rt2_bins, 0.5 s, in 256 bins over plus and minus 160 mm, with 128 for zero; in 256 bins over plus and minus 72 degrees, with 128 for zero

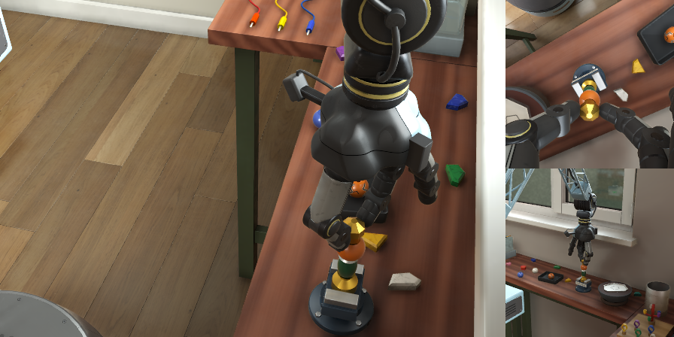R 700 1 160, 0 1 -100, 54 84 1, 23, tips 0 -24 176, 30 105 172, 0 22 178, -30 98 175. Camera 695 -502 688, -16 72 -68, 98 22 0

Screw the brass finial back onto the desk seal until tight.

0 128 127 128 128 128 220 201 128 124 128 128 133 125 128 131 128 128 135 124
